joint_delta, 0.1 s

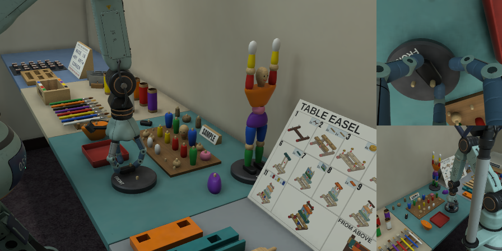R joints -4 37 129 -4 7 -43, 345 28 45, -1 0 -100, 62 78 0, 43, tips 0 -32 146, 20 12 144, -28 17 146. Torso joints 287. Base. Camera 318 -963 593, 20 90 -40, 98 -20 2

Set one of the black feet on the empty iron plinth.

R500507498497494503485t500506498i500500500m506492498 B500500500
